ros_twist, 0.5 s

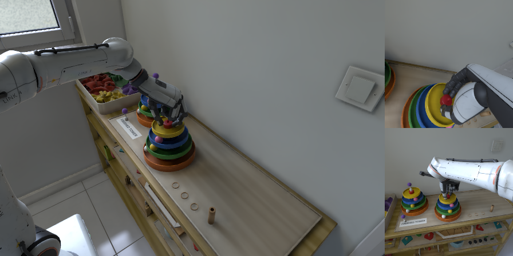R 569 180 170, 1 1 -100, 84 -54 0, 27, tips 21 41 176, 34 88 178, 9 91 178, -14 60 80, -31 59 73. Base. Camera 215 -412 663, 49 62 -61, 79 -61 2

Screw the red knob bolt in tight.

twist: {linear: {x: 0.003, y: 0.001, z: -0.003}, angular: {x: 0.01, y: 0.00, z: -1.57}}
gripper: {position: 0.012}
thumb: {thumb_x: 0.000, thumb_y: 0.000, thumb_z: 0.000}
index: {index_x: 0.000, index_y: 0.000, index_z: 0.000}
middle: {middle_x: 0.000, middle_y: 0.000, middle_z: 0.000}
ring: {ring_x: 0.000, ring_y: 0.000, ring_z: 0.000}
little: {little_x: 0.000, little_y: 0.000, little_z: 0.000}
cmd_vel: {linear: {x: 0.000, y: 0.000}, angular: {z: 0.000}}
